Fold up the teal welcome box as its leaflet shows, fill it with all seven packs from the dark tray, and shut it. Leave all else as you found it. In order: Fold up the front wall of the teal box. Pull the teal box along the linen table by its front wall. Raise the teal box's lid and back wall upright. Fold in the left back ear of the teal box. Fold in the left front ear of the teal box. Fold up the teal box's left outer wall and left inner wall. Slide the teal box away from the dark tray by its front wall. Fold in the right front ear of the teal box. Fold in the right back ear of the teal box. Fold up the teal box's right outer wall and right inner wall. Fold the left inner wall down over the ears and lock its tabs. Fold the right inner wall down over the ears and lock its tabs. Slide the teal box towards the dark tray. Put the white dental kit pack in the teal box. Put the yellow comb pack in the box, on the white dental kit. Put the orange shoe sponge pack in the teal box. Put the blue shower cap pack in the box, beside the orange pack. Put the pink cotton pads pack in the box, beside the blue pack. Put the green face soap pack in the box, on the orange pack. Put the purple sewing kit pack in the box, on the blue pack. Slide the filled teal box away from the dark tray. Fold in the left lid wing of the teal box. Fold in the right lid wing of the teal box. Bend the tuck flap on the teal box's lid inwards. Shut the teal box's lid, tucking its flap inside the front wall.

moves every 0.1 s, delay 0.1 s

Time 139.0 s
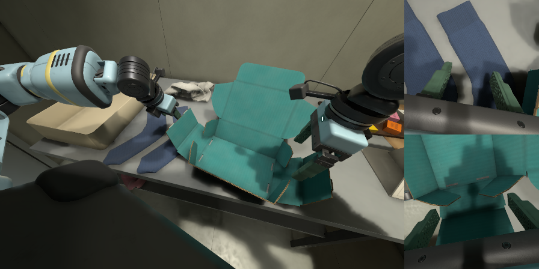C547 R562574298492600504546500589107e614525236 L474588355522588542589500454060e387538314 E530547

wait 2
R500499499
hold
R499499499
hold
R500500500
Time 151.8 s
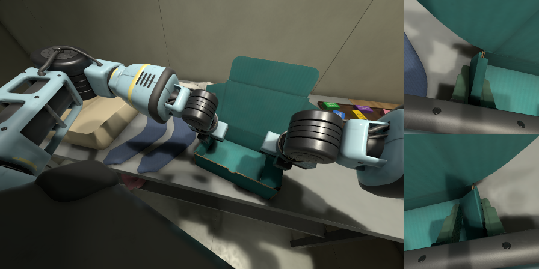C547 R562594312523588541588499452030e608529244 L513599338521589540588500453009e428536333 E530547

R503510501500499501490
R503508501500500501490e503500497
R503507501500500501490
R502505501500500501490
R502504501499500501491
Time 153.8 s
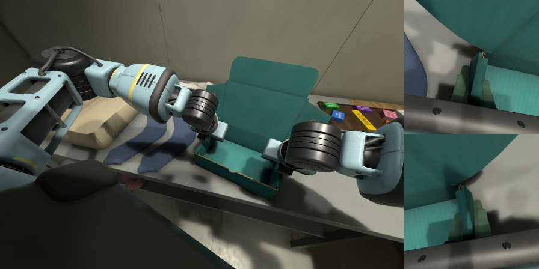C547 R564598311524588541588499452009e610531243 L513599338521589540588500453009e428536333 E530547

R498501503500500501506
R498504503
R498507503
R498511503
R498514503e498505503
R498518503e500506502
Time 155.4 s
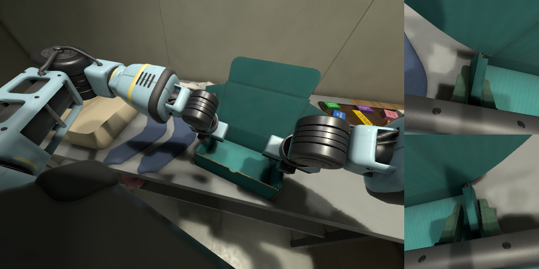C547 R562592309522589541588500452026e610525241 L513599338522589540588499453009e427536332 E530547

R495459482499500501500 L503496503502501500500
R498461475497500502500 L503491503
R504465466494500503500 L502491501
R509470458491500504500
R512472454489501505500e516487466
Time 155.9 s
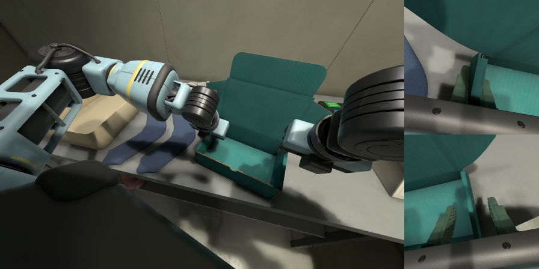C547 R561571295519591536588500452050e614515229 L513596338522588542588501452009e428535332 E530547

R513472453489501506500e515489464
R513472453489501506500e514491463
R513473453489500505500
R512472454489500505500
R512472454489501506500
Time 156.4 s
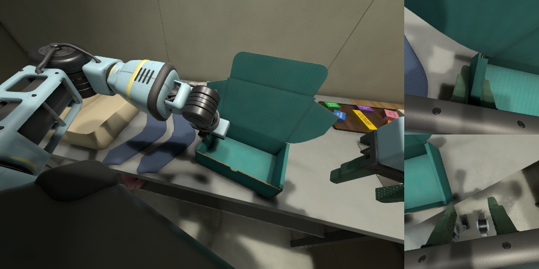C547 R567557272511597520587500451050e621511213 L513596338522588542588501453009e428535332 E530547

R512473455489501506500
R511476459490500505500 L500500500
R508482469492500504500
R506487479494500503500e504507492
R503494489
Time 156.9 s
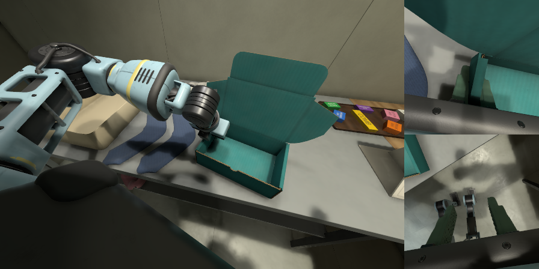C547 R572543249500600502587501451050e625512197 L513596338522588542588501453009e428535332 E530547

R501499497
hold
hold
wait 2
R500500499
hold
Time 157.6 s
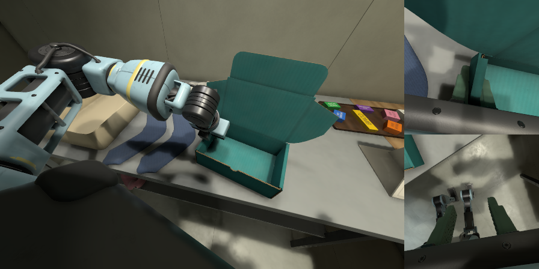C547 R573542247500600500587500451050e625512197 L513596338522588542588501453009e428535332 E530547

hold
hold
R499500500 L498500500
L493500500 B502498497
L487500501499499499500 B504496494
L483500501499498500500 B505493490
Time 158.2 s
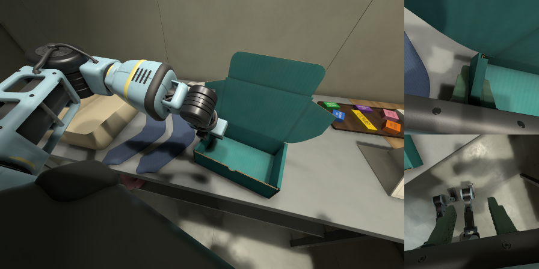C547 R573541247500600500587500450050e625512197 L511596338522588542588500453009e425535331 E530547

L479500501500497500500 B506491488
L474500500500497500500 B508490485
L471500500500497500500e473500492 B509490484
L469501500500496500500e471498491 B509489483
L468500499500496500500 B509488483
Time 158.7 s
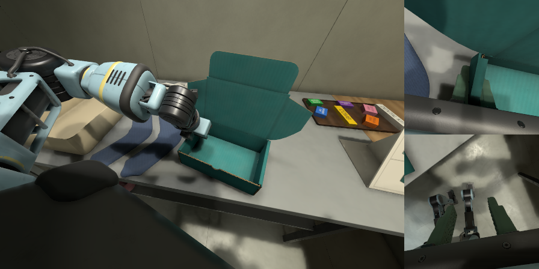C547 R573541247500600500587500450050e625512197 L496596338520588543591500458009e411535327 E530547

L470499498500496500500 B509488483
L472499499500497500500 B508489484
L474501499499497500500 B507491485
L477501498499497500500 B506492487
L483500498 B505494490
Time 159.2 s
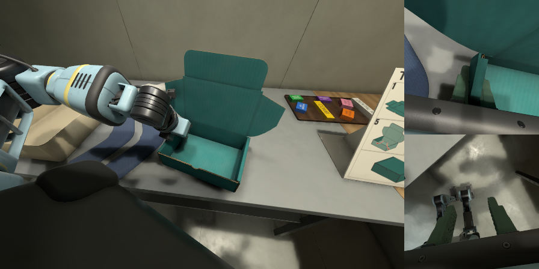C547 R573541247500600500587500451050e625512197 L482596338517588544593500464009e397538321 E530547

L489500499500499500500 B504496494
R500500500 L495500500
hold
hold
hold
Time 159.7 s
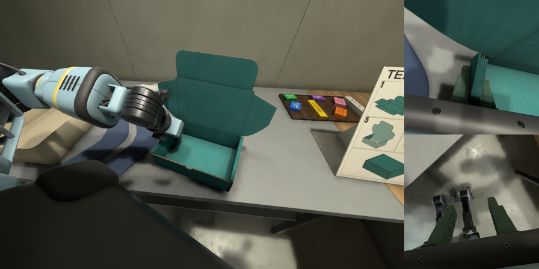C547 R573541247500600500587500451050e625512197 L479596337517588544594500465009e394538319 E530547

L500500500
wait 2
L505500509500499500500
L511500519500497500500
L516499528500495500500
L519499534500494499500
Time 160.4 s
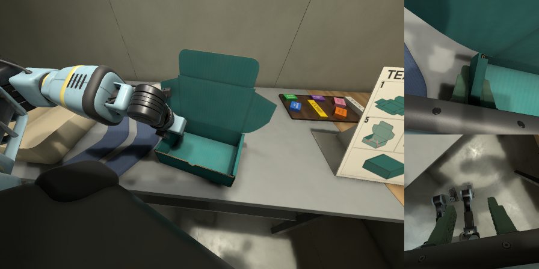C547 R573541247500600500587500450050e625512197 L482596343515588544595501467009e399538322 E530547

L520499537500494499500e524496512
L519500538500494499500e525495511
L519499538500494499500e525496510
L519500537500494500500
L519499538501494500500
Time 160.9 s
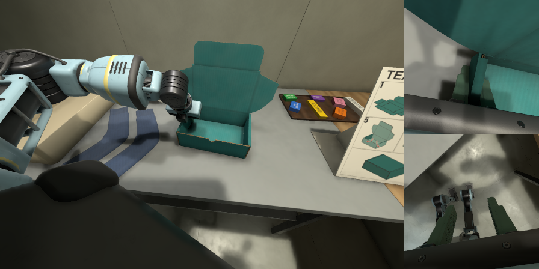C547 R573542247500600500587500451050e625512197 L492597363510589545598500479009e413537328 E530547

L519500538501494499500
L519499538500494499500
L520499538500493499500e535500507
L520500537500493500500e536499505
L519499537501494500500e537503504
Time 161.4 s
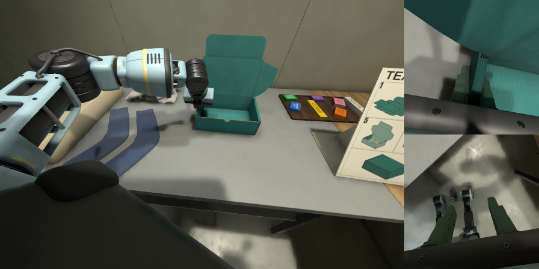C547 R573541247500600500587500451050e625512197 L502596384504589546600500491009e431537332 E530547

L519500535501494499500e537503502
L517502532501495499500
L516503529501495500500
L515504526500496500500
L512505522500497499500
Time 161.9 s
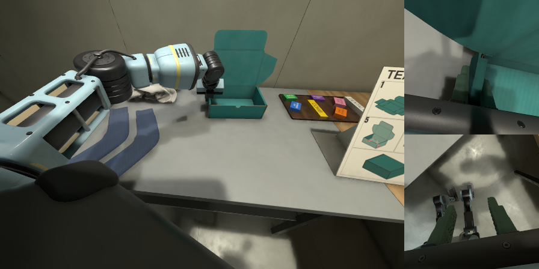C547 R573541247500600500587500450050e625512197 L512597402499588547600500502009e452541332 E530547

L508504518501497500526
L504503510
hold
L500502501501500500500
L500500500
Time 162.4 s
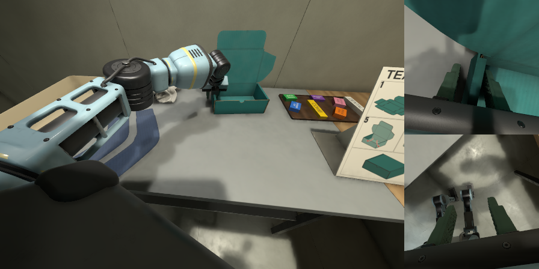C547 R573541247500600500587500451050e625512197 L515598408498588547600500505035e460543331 E530547

L500492496
L500480492
L500467488
L501460484e489477501
L503459482498500500500e492474498
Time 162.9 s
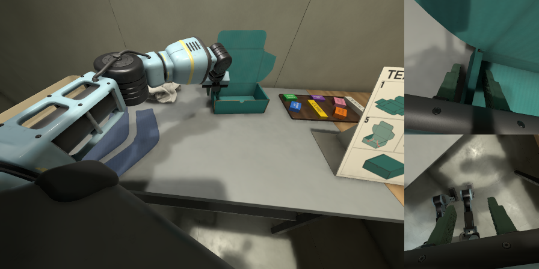C547 R573541247500600500587500451050e625512197 L515588404498588547600500505035e455536331 E530547

L507461480495500500500
L517468477490500500500
L525476475485500500500
L524484479486500500500
L517490485490500500500
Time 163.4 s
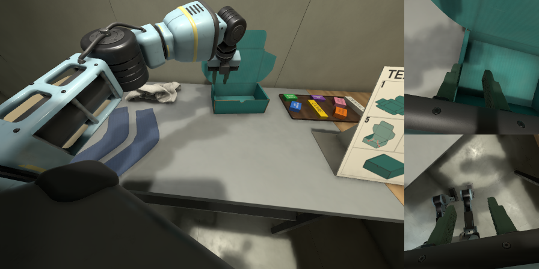C547 R573541247500600500587500450050e625512197 L523570392498595532600500505035e466527327 E530547

L508495493
hold
L499500500
hold
hold
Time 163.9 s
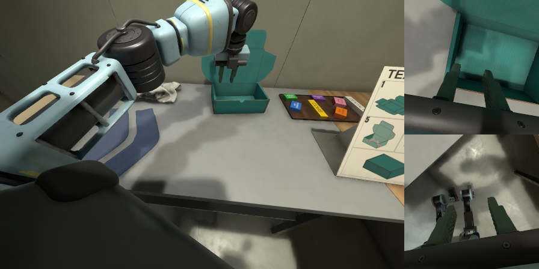C547 R573541247500600500587500451050e625512197 L526568389498597526600500505035e469527325 E530547

hold
hold
L500500501
hold
L500500501
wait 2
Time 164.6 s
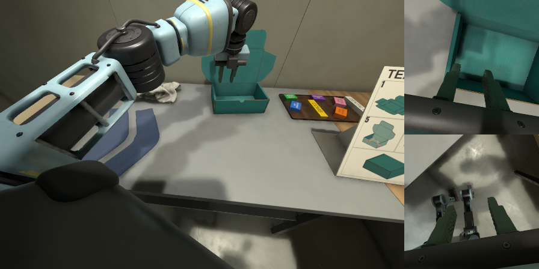C547 R573541247500600500587500450050e625512197 L526568390498596526600500505035e470527325 E530547

hold
L499500500
L498500500 B501500499
L496500500 B501499498
L494500500499499500500 B502499497
L492500499 B503499496
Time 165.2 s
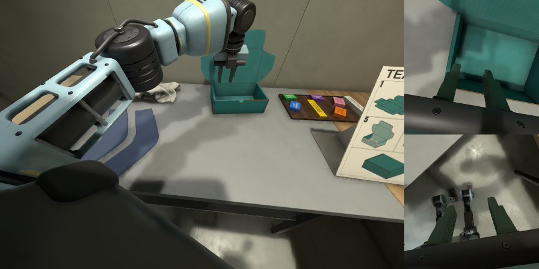C547 R573541247500600500587500450050e625512197 L524568390498597526600500505035e468527326 E530547

L491500499500499500500 B504498495
L488500500 B504497495
L486500499500498500500 B505497494
L485500498 B505497493
L483500499500498500500e479497504 B506497491
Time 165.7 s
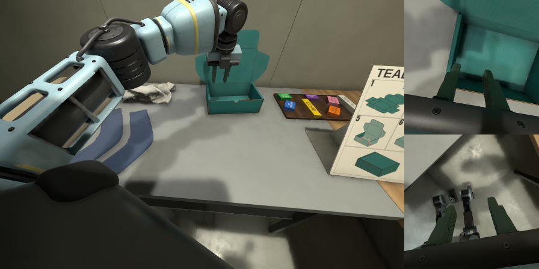C547 R573541247500600500587500450050e625512197 L518568389498597526600500508035e459527329 E530547

L481500498e477496504 B507497491
L480500497500498500500e475496503 B508496490
L478500497500498500500e474499503 B508495489
L476499497500498500500 B509495488
L475500496500497500500 B509495488
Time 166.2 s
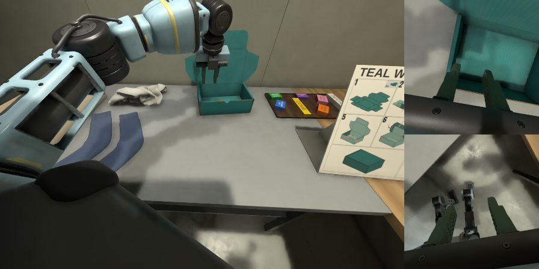C547 R573541247500600500587500451050e625512197 L506568387497596526599500511035e445526331 E530547

L473500497499497500500 B510495487
L471500496499497500500 B510495486
L470500495500497500500 B511494485
L469500494500497500500 B511494484
L469499494500497500500 B512493484
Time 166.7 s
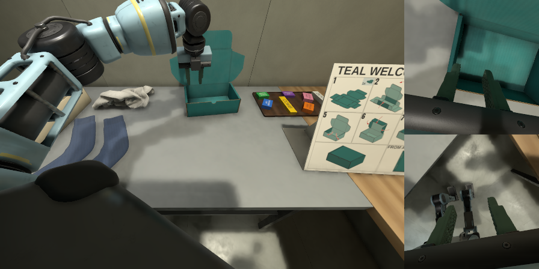C547 R573541247500600500587500450050e625512197 L491568385496597526599500517035e429527330 E530547

L467499493500497500500e470499495 B512493483
L466500492500496500500e467498492 B513493483
L465500491499496500500 B513493483
L463500491499496500500 B514493482
L463501491500496501500 B514493481
